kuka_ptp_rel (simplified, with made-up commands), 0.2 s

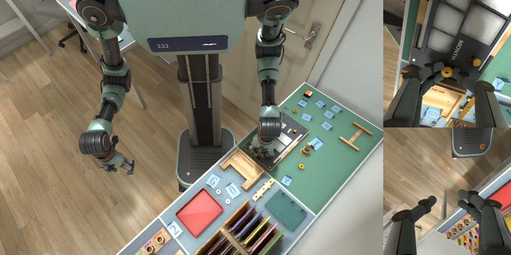R joints -5 11 114 12 -109 -85, 381 -280 202, 0 0 -100, 0 100 0, 41, tips 0 -30 145, 12 28 147, -12 28 147. L joints -29 7 104 6 -76 -114, 241 269 44, 0 0 -100, 44 90 -1, 13, tips 0 17 145, 12 -14 147, -12 -13 146. Torso joints 910. Base. Camera 685 90 1069, -49 -11 -87, -5 99 -10

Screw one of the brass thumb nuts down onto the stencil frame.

R: GRIP(41.5)
L: PTP_REL {A1 -0.34, A2 0.17, A3 0.17, A4 0.29, A5 0.51, A6 -23.68}
L: GRIP(0.6)
